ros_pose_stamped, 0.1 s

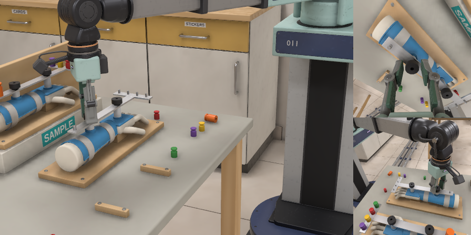R 784 -358 100, 0 0 -100, -70 -72 0, 34. Camera 1678 291 516, -84 -41 -37, -43 90 -2
pose: {position: {x: 0.7841, y: -0.3583, z: 0.0997}, orientation: {x: 0.927, y: -0.375, z: 0.000, w: 0.001}}
gripper: {position: 0.0342}

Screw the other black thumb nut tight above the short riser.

pose: {position: {x: 0.7842, y: -0.3584, z: 0.0997}, orientation: {x: 0.930, y: -0.367, z: 0.000, w: 0.001}}
gripper: {position: 0.0002}
